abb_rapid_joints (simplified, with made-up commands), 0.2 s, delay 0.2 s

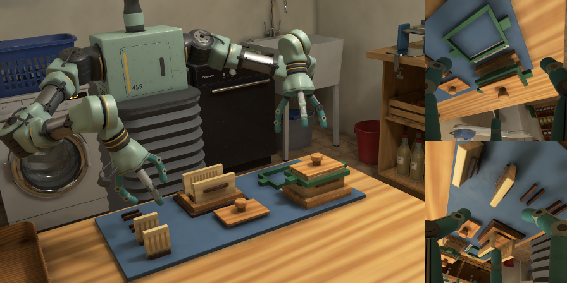R joints 67 38 -55 87 -131 114 6, 557 -177 129, 1 39 -92, -100 0 -1, 84, tips 0 -50 147, 43 25 147, -43 25 147. L joints 51 57 -31 117 -149 121 93, 499 315 176, 37 -17 -91, 4 98 -17, 140, tips 0 78 147, 67 -39 147, -68 -39 147. Torso joints 345. Base. Camera 1539 -467 622, -85 40 -35, 45 89 -8
T_ROB_R: MoveAbsJ [67.5,37.6,-54.8,86.9,-130.7,113.6,6.0], v10, fine, tool0;
T_ROB_R: g_MoveTo 83.6;
T_ROB_R: Set_thumb [0.0,-50.1,147.0];
T_ROB_R: Set_index [43.1,24.7,146.9];
T_ROB_R: Set_middle [-42.8,25.0,146.8];
T_ROB_L: MoveAbsJ [51.4,57.0,-31.4,117.2,-148.7,121.1,92.8], v10, fine, tool0;
T_ROB_L: g_MoveTo 139.8;
T_ROB_L: Set_thumb [0.0,77.8,146.6];
T_ROB_L: Set_index [67.3,-38.7,146.5];
T_ROB_L: Set_middle [-67.7,-39.2,146.8];
Set_torso [345.5];
Set_base [0.0,0.0,0.0];

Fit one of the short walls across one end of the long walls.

T_ROB_R: MoveAbsJ [68.0,40.7,-56.7,79.0,-128.4,112.2,-3.3], v200, fine, tool0;
T_ROB_R: g_MoveTo 83.8;
T_ROB_R: Set_thumb [0.0,-50.4,147.0];
T_ROB_R: Set_index [42.8,24.9,146.9];
T_ROB_R: Set_middle [-43.1,25.2,146.8];
T_ROB_L: g_MoveTo 139.7;
T_ROB_L: Set_thumb [0.0,77.5,146.2];
T_ROB_L: Set_index [67.1,-38.6,146.1];
T_ROB_L: Set_middle [-67.1,-39.2,146.1];
Set_base [0.2,0.0,0.0];
